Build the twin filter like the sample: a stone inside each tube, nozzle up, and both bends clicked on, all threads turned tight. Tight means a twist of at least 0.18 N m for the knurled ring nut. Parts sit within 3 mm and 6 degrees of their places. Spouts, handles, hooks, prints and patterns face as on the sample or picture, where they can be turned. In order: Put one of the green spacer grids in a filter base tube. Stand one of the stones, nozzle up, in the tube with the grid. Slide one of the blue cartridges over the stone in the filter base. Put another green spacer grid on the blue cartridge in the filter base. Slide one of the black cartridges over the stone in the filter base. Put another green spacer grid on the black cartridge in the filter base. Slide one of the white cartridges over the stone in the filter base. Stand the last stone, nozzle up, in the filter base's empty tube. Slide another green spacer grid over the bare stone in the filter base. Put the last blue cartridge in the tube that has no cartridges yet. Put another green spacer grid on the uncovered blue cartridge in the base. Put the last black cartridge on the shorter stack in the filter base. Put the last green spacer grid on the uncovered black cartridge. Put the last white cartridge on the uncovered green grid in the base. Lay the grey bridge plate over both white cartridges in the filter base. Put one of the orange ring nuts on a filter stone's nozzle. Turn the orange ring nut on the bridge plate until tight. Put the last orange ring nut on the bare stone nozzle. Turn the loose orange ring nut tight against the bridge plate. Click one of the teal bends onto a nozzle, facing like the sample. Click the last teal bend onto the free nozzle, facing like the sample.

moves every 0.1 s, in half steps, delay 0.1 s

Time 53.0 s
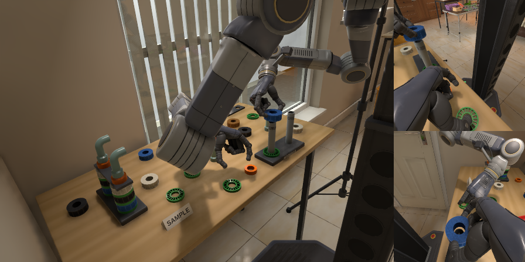C527 R556588443531580449414501449032t515515612i516578613m506545562r490543556l478542550e636565478 L521610411520584450407501464043t515493619i515414620m506457574r490459566l478461560e491559355

L488522488494502499500
L493510495
hold
hold
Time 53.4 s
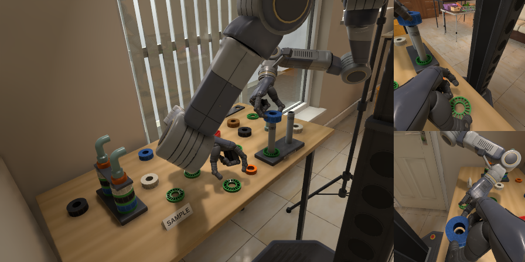C527 R556589442531580448414500449032t515515612i516578613m506545562r490543556l478542550e636565478 L517618407521580444406500465043t515493619i515414620m506457574r490459566l478461560e490559357

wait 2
R503500499
R504500502
L502500501
hold
